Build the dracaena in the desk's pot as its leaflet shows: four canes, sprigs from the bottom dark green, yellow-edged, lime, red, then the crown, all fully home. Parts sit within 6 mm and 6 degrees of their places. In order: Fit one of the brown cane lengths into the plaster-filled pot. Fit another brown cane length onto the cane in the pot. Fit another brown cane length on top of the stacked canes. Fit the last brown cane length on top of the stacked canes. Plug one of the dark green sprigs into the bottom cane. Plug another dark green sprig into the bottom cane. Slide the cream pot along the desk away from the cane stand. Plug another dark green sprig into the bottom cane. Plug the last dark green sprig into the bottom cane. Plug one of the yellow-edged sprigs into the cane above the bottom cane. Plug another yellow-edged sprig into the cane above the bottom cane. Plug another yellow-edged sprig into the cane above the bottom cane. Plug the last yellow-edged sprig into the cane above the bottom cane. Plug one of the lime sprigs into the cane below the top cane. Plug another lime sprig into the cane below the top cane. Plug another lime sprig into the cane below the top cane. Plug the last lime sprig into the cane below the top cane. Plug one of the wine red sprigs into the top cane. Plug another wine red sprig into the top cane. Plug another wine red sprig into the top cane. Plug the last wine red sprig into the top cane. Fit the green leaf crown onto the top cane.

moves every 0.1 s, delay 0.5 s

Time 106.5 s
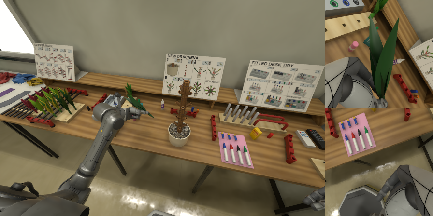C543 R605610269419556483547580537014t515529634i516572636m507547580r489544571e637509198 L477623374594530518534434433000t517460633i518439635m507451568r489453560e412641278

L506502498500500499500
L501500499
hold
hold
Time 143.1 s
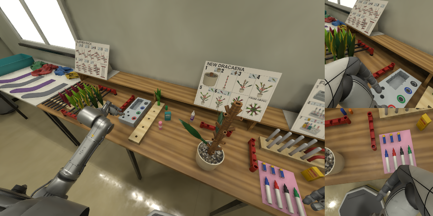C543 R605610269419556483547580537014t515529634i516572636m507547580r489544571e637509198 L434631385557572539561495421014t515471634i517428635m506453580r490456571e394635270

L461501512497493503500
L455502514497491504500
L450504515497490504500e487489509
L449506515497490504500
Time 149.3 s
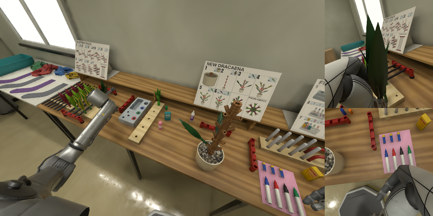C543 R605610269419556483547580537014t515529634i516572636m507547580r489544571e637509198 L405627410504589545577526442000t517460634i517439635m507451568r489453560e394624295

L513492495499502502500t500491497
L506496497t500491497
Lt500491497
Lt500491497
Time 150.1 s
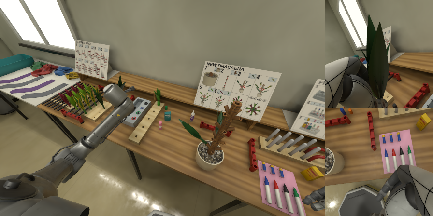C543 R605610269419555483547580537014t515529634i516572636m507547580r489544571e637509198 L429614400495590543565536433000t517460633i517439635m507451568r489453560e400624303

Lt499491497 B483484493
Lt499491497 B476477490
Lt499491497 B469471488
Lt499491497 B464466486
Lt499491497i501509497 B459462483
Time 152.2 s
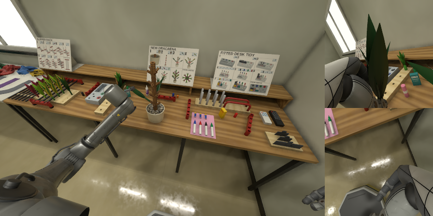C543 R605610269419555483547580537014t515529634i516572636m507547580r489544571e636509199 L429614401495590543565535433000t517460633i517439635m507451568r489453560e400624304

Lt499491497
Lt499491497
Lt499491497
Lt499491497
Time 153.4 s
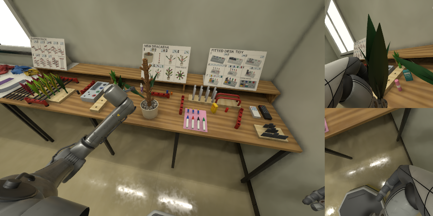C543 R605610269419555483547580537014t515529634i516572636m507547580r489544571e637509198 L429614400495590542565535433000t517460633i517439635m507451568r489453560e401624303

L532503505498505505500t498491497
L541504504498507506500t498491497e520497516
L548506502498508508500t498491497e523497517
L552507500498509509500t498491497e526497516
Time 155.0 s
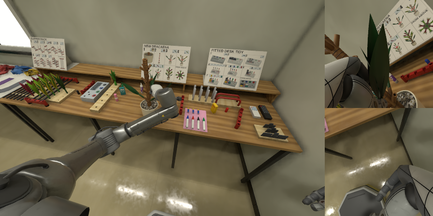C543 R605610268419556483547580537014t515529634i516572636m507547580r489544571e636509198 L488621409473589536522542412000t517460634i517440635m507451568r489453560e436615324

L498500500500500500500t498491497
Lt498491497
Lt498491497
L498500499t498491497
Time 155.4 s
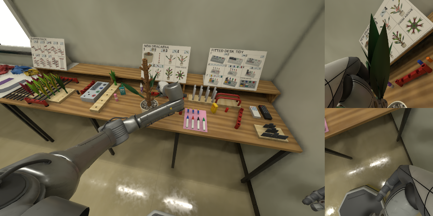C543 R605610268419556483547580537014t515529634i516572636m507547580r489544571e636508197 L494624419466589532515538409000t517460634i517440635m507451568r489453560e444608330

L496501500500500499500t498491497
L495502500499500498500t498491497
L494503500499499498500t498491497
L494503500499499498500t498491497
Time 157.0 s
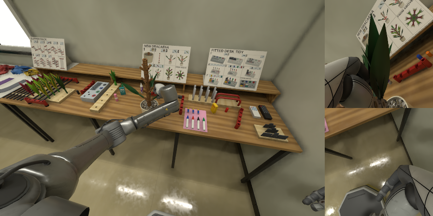C543 R605610268419555483547580537014t515529634i516572636m507547580r489544571e636508197 L489630422468590530516536408000t517460634i517440635m507451568r489453560e441610328

Lt498495498i500506498
Lt500499500i500501500
Lt500501500i500499500
hold
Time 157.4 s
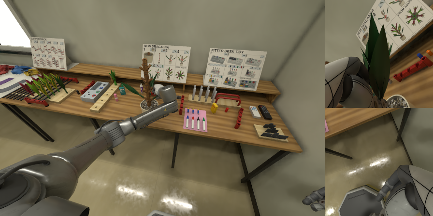C543 R605610268419555483547580537014t515529634i516572636m507547580r489544571e636508197 L487631422468590530516536408000t517460634i518440635m507451568r489453560e440611328

Li500499500
Lt500501500i500499500
Lt499504500i499496500
Lt499509500i499491499m500500502r500502504
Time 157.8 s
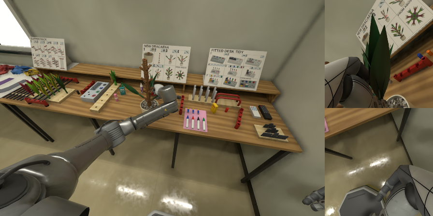C543 R605610268419555483547580537014t515529634i516572636m507547580r489544571e636508197 L488631422468590530516536408000t517461634i518439635m507451568r489453560e440611328

Li499491500m500502508r501503507
Lt499504500i499494500m499501505r501503507
Lm499501508r500501506
Lr500501504
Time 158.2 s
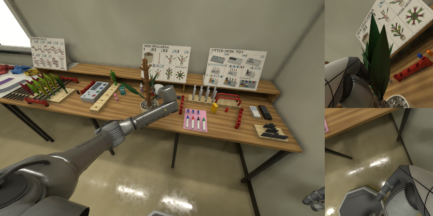C543 R605610268419555483547580537014t515529634i516572636m507547580r489544571e636508197 L488631422468590530516536408002t516463634i518438635m507451568r489453560e440611328

L498497498m500500505r500500503
L498493496t500501500
L497489495m500500502
L497486494
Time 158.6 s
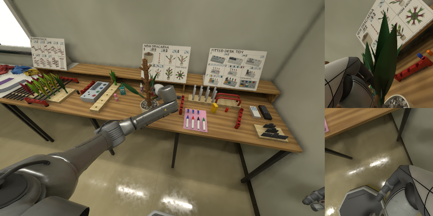C543 R605610268419555483547580537014t515529634i516572636m507547580r489544571e636508197 L488631422468590530516536408014t515470634i517428635m507453574r489456567e440611328

L497484492
L498484491
L501483489501501500500e496497502
L504481486503502499500
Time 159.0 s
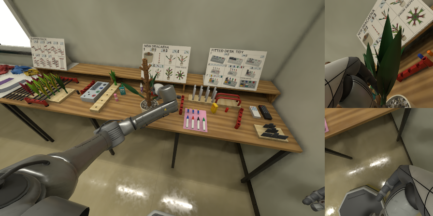C543 R605610268419555483547580537014t515529634i516572636m507547580r489544571e636508197 L487629421468590530516536408014t515471634i517428635m507453579r489456571e439611328

L503478481505503498500
L498475474507503497500
L489474470508503497500
L475477469508502496500
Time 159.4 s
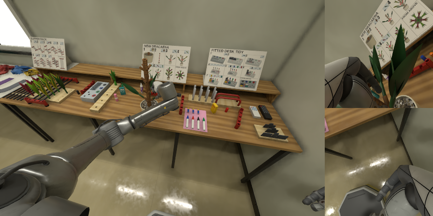C543 R605610268419555483547580537014t515529634i516572636m507547580r489544571e636508197 L487623418468590530516536408014t515471634i517428635m507453580r489456571e438610328

L464483469508500495500e462511483
L455489472507498495500
L451494475505496495500
L449498477505494495500
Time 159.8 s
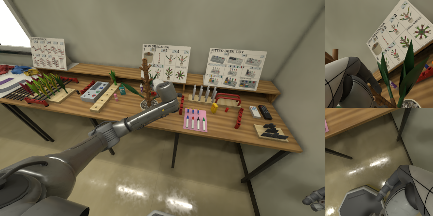C543 R605610268419555483547580537014t515529634i516572636m507547580r489544571e636508197 L488613409473588539513544411014t515471634i517428635m507453580r489456571e434612327

L448501478504493496500e463508473
L448502479503492497500e464505473
L448503481503490497500e467504472
L448504481503489497500e470504470
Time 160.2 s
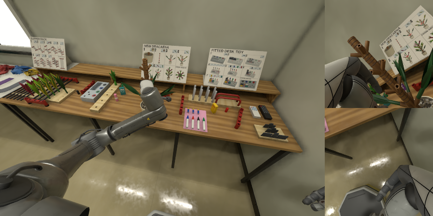C543 R605610268419555483547580537014t515529634i516572636m507547580r489544571e637508198 L472606397479585549517553417014t515471634i517428635m507453580r489456571e418617320

L448505482503489498500e472504470
L448506482503489498500e473502470
L448506482503488499500e475501469
L448506482503488499500e477499469
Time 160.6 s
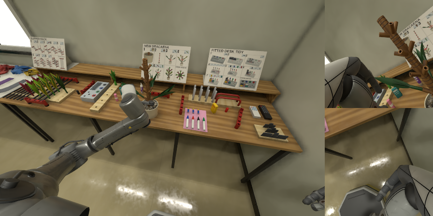C543 R605610269419555483547580537014t515529634i516572636m507547580r489544571e637509198 L451606389480583552528556422014t515471634i517428635m507453580r489456571e402621308

L449506481503488500500e477498468
L449506480504488500500e478497467
L450506480504488501500e480496466
L450505479504488501500e481495466
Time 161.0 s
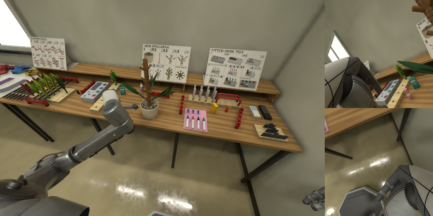C543 R605610269419555483547580537014t515529634i516572636m507547580r489544571e637509198 L429608381475582552542558430014t515471634i517428635m507453580r489456571e389622294

L451505477503489502500e481493464
L452504474504490503500e482492462
L453503472504490503500e483491461
L455502470504491503500e485490460
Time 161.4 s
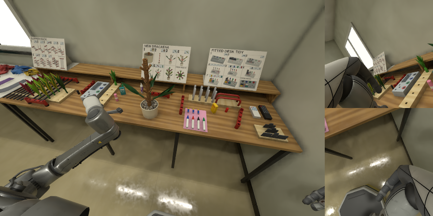C543 R605610269419555483547580537014t515529634i516572636m507547580r489544571e637509198 L407611373467579552554561441014t515471634i517428635m507453580r489456571e379621280

L457501468503492503500e487488459
L459500467503492503500e489487459
L463498469504493503500e491487461
L470498473503495502500e493488466
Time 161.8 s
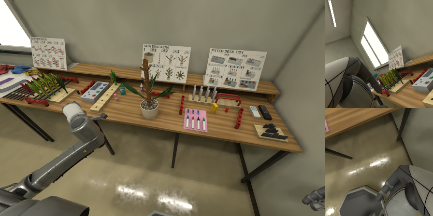C543 R605610269419555483547580537014t515529634i516572636m507547580r489544571e637509198 L386613363457575550560565454014t515471634i517428635m507453580r489456571e370618264

L477498477502496502500e496490473
L484498483e499493481
L490498489501498501500e499495489
L495499495
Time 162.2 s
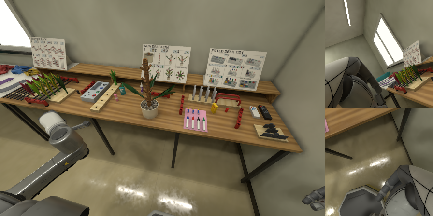C543 R605610269419555483547580537014t515529634i516572636m507547580r489544571e637509198 L368613350449571549563569464014t515471634i517428635m507453580r489456571e364613246

hold
hold
hold
R498501502501500499500
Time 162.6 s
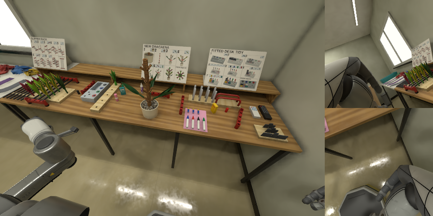C543 R605610269419556483547580537014t515529634i516572636m507547580r489544571e637509198 L359612342446569548563571469014t515471634i517428635m507453580r489456571e362608233

R496504506503499498500
R493508511505498496500
R492510515507497495500
R490513519509496494500
R489514521510495493500
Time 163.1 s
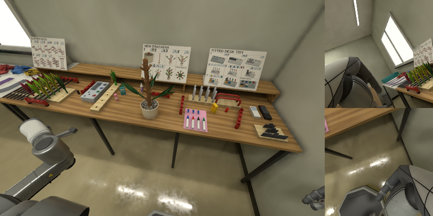C543 R605610269419556483547580537014t515529634i516572636m507547580r489544571e637509198 L358612341445568548563572470014t515471634i517428635m507453580r489456571e362608232

R489513519510496493500
R491511515509497495500
R493508510506498496500
R496504506504499497500
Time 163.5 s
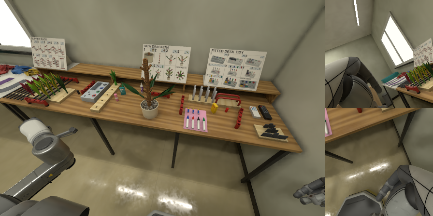C543 R603613274422561484550575544014t515529634i516572636m507547580r489544571e640512201 L358612341445568548563572470014t515471634i517428635m507453580r489456571e362608232

R498501503
R499500500
hold
hold
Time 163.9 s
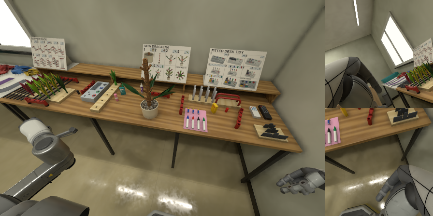C543 R599620282429569489553564556014t515529634i516572636m507547580r489544571e644519205 L358612341445568548563572470014t515471634i517428635m507453580r489456571e362608232

hold
hold
R499500499
hold
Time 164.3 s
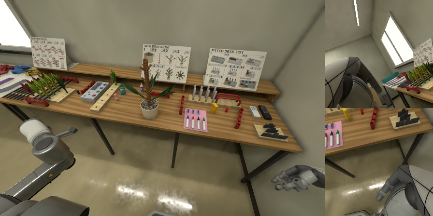C543 R598621285431571491554560559014t515529634i516572636m507547580r489544571e645521207 L358612341445568548563572470014t515471634i517428635m507453580r489456571e362608232

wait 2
B500501500
B501504501
B503507502
R499499499 B505511503
B507516504
B508520504
B509524505
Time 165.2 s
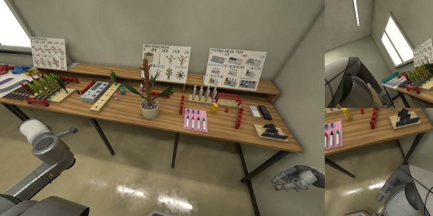C543 R598621285431571491554560559014t515529634i516572636m507547580r489544571e645521207 L358612341445568548563572470014t515471634i517428635m507453580r489456571e362608232

B511528507
B512532508
R498499500 B513535508
B515538509
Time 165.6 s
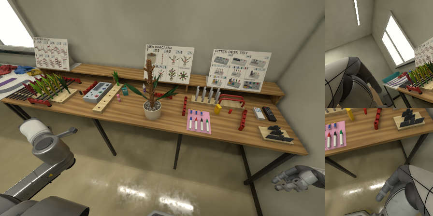C543 R598621285430571491554560559014t515529634i516572636m507547580r489544571e645521206 L358612341445568548563572470014t515471634i517428635m507453580r489456571e362608232

B517541510
B518545511
B519549511
B520552512
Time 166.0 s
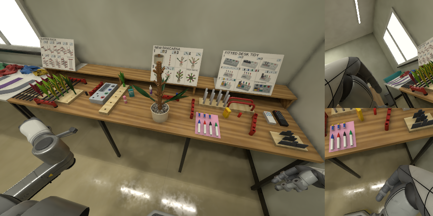C543 R598621284430571491554560559014t515529634i516572636m507547580r489544571e646521205 L358612341445568548563572470014t515471634i517428635m507453580r489456571e363608231

B521554513
B521556514
B522559514
B524561514
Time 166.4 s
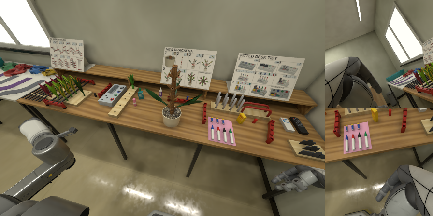C543 R598621284430571491554560559014t515529634i516572636m507547580r489544571e647521205 L358612341445568548563572470014t515471634i517428635m507453580r489456571e364608231

B525563515
B525565516
B526567516
B526568516
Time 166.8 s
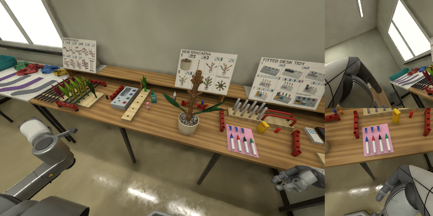C543 R598621284431571491554560559014t515529634i516572636m507547580r489544571e647521204 L358612341445568548563572470014t515471634i517428635m507453580r489456571e364608231

B526569516
B527570516
B527571517
B527572517
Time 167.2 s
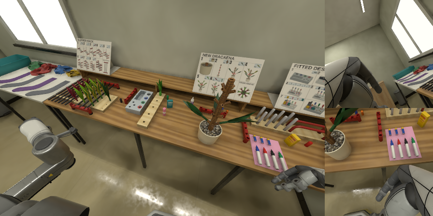C543 R598621284430571490554560559014t515529634i516572636m507547580r489544571e648521203 L358612341445568548563572470014t515471634i517428635m507453580r489456571e365608231

B527572517
B528571517
B527571517
B527571517
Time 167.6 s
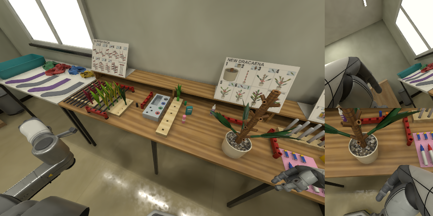C543 R598621284431571491554560559014t515529634i516572636m507547580r489544571e648521203 L358612341445568548563572470014t515471634i517428635m507453580r489456571e365608231

B527570517
B527569516
B526568516
L500499499 B525566516
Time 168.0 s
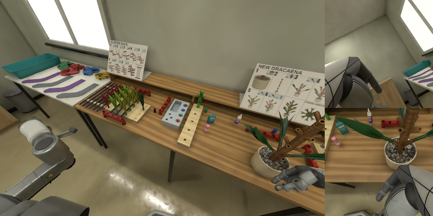C543 R598621284431571491554560559014t515529634i516572636m507547580r489544571e648521203 L358612341445568548563572470014t515471634i517428635m507453580r489456571e365608230

B525565516
B524563515
B523561514
B523559514
